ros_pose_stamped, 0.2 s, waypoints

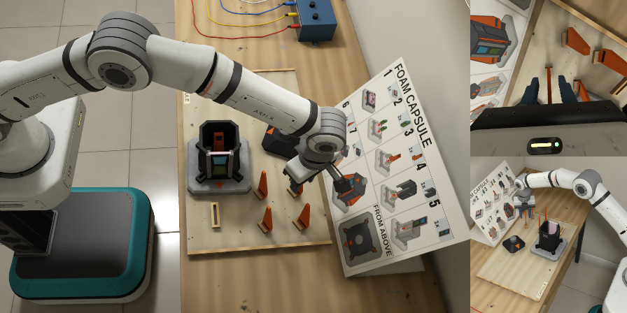R 733 -103 89, 0 0 -100, -83 -56 0, 36. Base. Camera 531 -489 911, 5 48 -87, 100 -3 4
pose: {position: {x: 0.7329, y: -0.1032, z: 0.0893}, orientation: {x: -0.884, y: 0.468, z: 0.003, w: 0.001}}
gripper: {position: 0.0355}
base: {forward: 0.0000, left: 0.0000, turn_left: 0.000}

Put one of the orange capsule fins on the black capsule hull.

pose: {position: {x: 0.7327, y: -0.1030, z: 0.0874}, orientation: {x: -0.884, y: 0.468, z: 0.001, w: -0.001}}
base: {forward: 0.0001, left: 0.0000, turn_left: 0.000}
